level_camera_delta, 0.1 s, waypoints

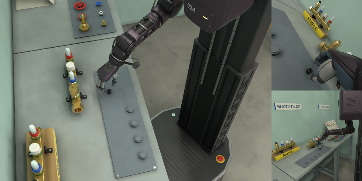R -106 1075 817, -1 100 0, -80 -1 -60, 30, tips 13 18 104, 20 61 105, 5 61 105, -8 34 56, -18 33 51. Base. Camera 1123, 0 80 60, 100 0 0

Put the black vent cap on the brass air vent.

R500510501500500500501t500500500i500501500m500500500r499500500l500499500 B500500500
